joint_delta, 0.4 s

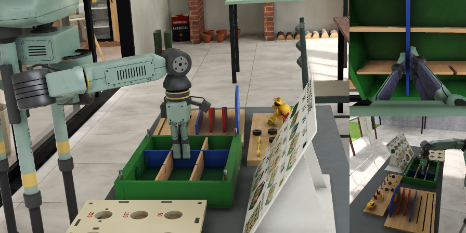R joints 90 103 -80 120 -74 92 31, 586 -189 63, 0 0 -100, 1 -100 0, 5. Torso joints 564. Base. Camera 876 -1640 611, -20 94 -29, 98 18 -7

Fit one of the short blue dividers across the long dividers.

R500498496501495497500495 B500500500
